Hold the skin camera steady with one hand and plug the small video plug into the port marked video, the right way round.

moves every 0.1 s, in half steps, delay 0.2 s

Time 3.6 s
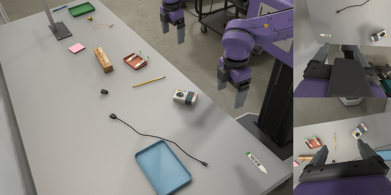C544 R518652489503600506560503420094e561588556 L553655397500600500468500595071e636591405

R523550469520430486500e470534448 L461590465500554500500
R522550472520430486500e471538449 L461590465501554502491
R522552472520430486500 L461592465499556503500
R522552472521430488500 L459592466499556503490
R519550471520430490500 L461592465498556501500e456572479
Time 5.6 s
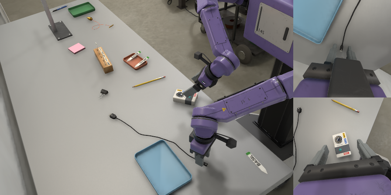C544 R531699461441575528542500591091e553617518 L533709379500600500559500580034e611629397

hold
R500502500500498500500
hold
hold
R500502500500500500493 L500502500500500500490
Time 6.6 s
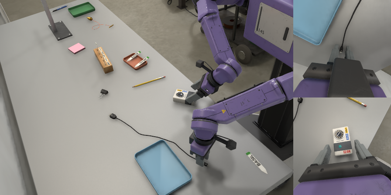C544 R531707460438574525538500593076e552621516 L533713379500600500559500580024e611631396

R502524499 L502508499500500500497
R500514500
Re497508499
hold
hold
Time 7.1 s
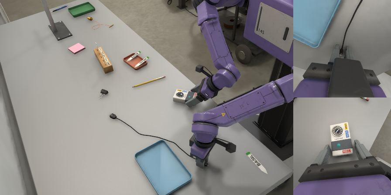C544 R531711460438574525538500593076e552624514 L533715379500600500559500580021e611632396

hold
R500500500500500500482 L500504500500500500479
hold
hold
hold
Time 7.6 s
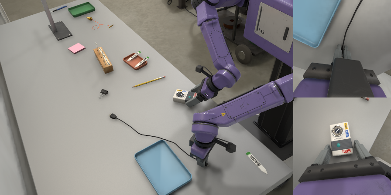C544 R531711460438574525538500593064e552624515 L533715379499600500559500580010e610632396

hold
R500500500500500500493
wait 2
R501500497500488500500 L500492500
R505500493500476500500 L500478500
R508500489500458500500e482498527 L498462505
R514502487500448500500e475500536 L496456515499498498500
R514502487500440500500e472502543 L491462531499496498500
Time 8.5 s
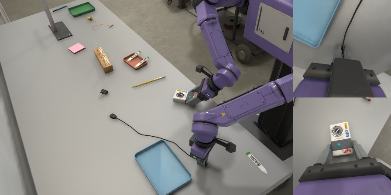C544 R532711459435574518526500596064e551623517 L533712379500600500559500580010e611631396

R515502484500438500500e472500547 L482476546499496498500
R512502483500436500500e472500549 L478488560500494500500
R511502481500436500500e471504554 L473498568500494500500
R511502481500436500500e471506556 L473502573500494500500
R511502481500436500500e472512558 L472504576500494500500
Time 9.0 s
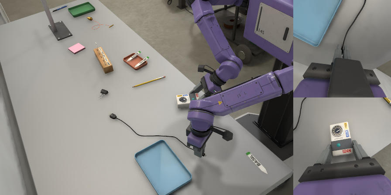C544 R534711456434574490485500599064e545623527 L530707387500600500557500582010e609627400

R508502480500436500500 L472504576500494500500
R507502479500436500500 L472504576501494502500
R508502474500438500500 L472504576501494502500
R507502472500438500500e486508549 L472504576501494502500e474508533
R508502470500438500500e489508541 L472504576500494500500
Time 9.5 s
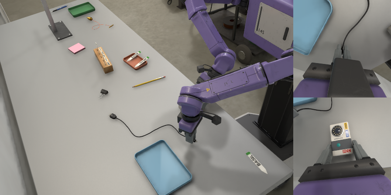C544 R537711451446574461442500581064e540625539 L524707404500600499553500585010e603626408

R507502468500440500509e491506533 L473504573500494500500
R508502470500450500500 L472504576500494500500
R506500475498462501500 L474504575500494500500
R503500483498478501500 L479504577500494500500
L485504574501494502500
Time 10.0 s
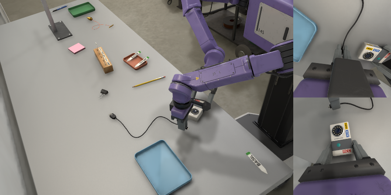C544 R539712445468575441412500548064e538625545 L517708422500600499549500587010e597629417

L490506571501494502500
R500500500500500500490 L495506564
L503512547500496500500
L511518532500496500500
L516520515
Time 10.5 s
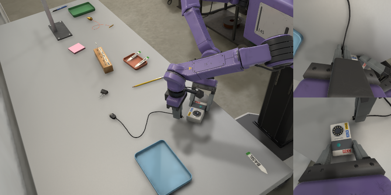C544 R539712443471574440410500544064e538625545 L515710435500600499546501589010e594629424

L515518504502498499500
L510512497
hold
hold
hold
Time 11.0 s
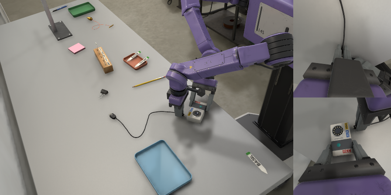C544 R539712444471574440410500544063e538625545 L518713438500600500544500590010e595628423

L504498500
L506496499498500501500
L510496497
L509496496
L509498496
L507500497
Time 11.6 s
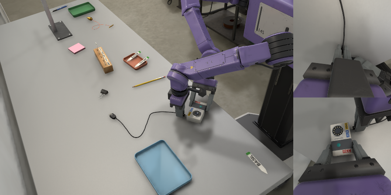C544 R539712444471574440410500544063e538625545 L519713438500600499544501590010e596626422

L507500497
L507500497499500498500
R496500502500504500500 L507500497
L509500496498500496500
R493500503500508500500 L511500495
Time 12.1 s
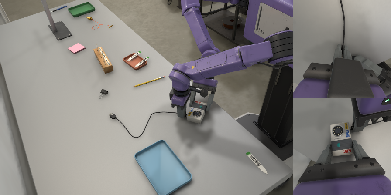C544 R539712443471574439410500543063e538625545 L520713437499600499544501590010e596625421

L513500494497500495500
L514500493
R488500503501508502500 L516502492
R487500504501510502500 L516502492e506498488
R484500503 L514502493
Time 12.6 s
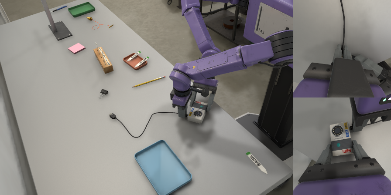C544 R540712444472574439410501543064e538625545 L522713436500600499544501590010e597624421

R485500501501510502490 L511500499500500496500
R483500502501508502490 L510502497
R484500503502508504490
hold
hold
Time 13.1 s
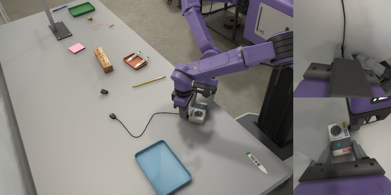C544 R540712444471575440410501544062e538625545 L522713435500600498544501590010e597624420

hold
hold
L510502497498492492500
R483500502499510503500 L509502496497484490500
L511502495497484490500
R482500504501512502500 L512502497497490493500
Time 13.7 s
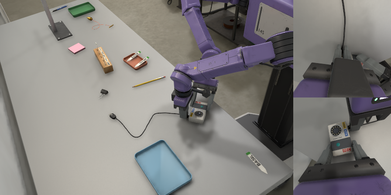C544 R540712444471575440410501544062e538625545 L522713435502600498541501591010e597625420

R480500505 L512502497
L512502497499498494500
hold
hold
hold
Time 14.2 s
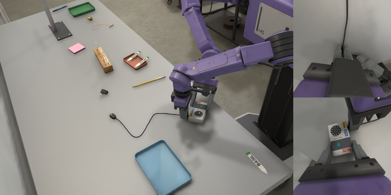C544 R540712444471575440410502544062e538625545 L523713435504600498537501593010e596625421

R483500502500508504500 L504500500499502498500
R487500500500506504500 L500500504500506500500
R488500499502502504500 L496500506500510500500
R493500499502500504500 L495500509501510502500
R496500497501498502500 L495498509501510502500
R501500497 L497498508503508501500
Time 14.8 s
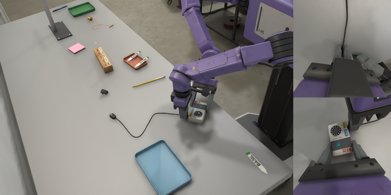C544 R539712444471575440411501545062e539624545 L522713435503600498540501592010e596626421

hold
hold
R503500496500496500500
hold
hold
R503500496500498500500 L502500504500498500500
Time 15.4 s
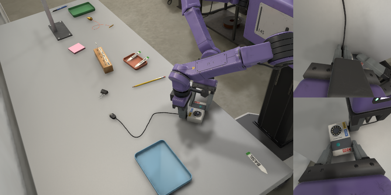C544 R538712444470575441411500545061e539624545 L521713436502600498544501590010e596626421

R501500497500500500523 L504500503500496500520
hold
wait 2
R502498499 L500496500
R504482503 L498482501
R504464505 L495464503
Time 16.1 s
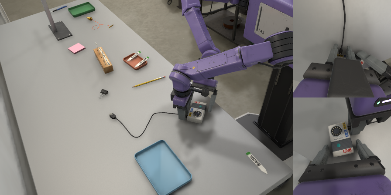C544 R538712444470575441411500545084e539624544 L522713436503600498542501591030e596625421

R509446509e508464521 L489446505
R512436512 L486436509
R519430517 L479430512
R521430521 L472430516
R521440521 L472440516
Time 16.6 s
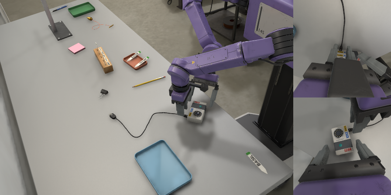C544 R540702445470575440411500545084e541617548 L520704437502600498542501591030e597621423

R517454516 L477454513
R511474510 L488474508
R506488504 L495488503
hold
hold
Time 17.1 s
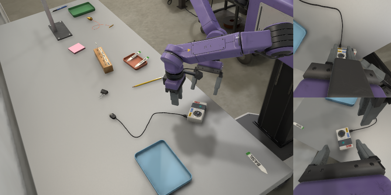C544 R544692449470575440411500545084e544609552 L515693440503600498542501591030e595621428

hold
hold
hold
hold
hold
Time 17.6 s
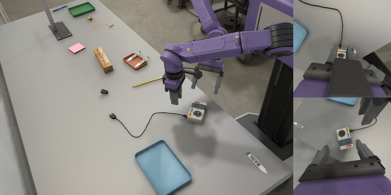C544 R544692449470575441411500545084e544609552 L515693439503600498542501591030e595621428

hold
hold
hold
hold
hold
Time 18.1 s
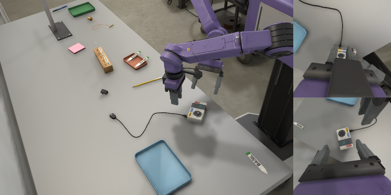C544 R544692449470575441411500545084e544609552 L515693439503600498542501591030e595621428

done
